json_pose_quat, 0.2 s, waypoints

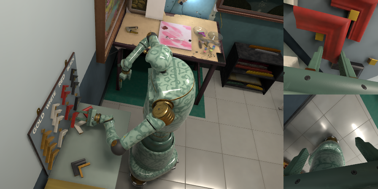R 300 -377 -8, 0 1 -100, -56 -83 0, 110. L 598 80 108, 99 -13 0, -9 -69 71, 35. Base. Camera 322 1000 1389, -9 -67 -74, -99 0 12
{"right": {"position": [0.300, -0.377, -0.008], "rotation": [0.003, -0.956, 0.292, 0.001], "gripper": 0.110}, "left": {"position": [0.598, 0.080, 0.108], "rotation": [0.316, 0.669, 0.229, 0.633], "gripper": 0.035}, "base": [0.000, 0.000, 0.000]}

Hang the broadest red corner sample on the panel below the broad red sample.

{"left": {"position": [0.614, 0.078, 0.106], "rotation": [0.311, 0.673, 0.225, 0.633], "gripper": 0.025}}
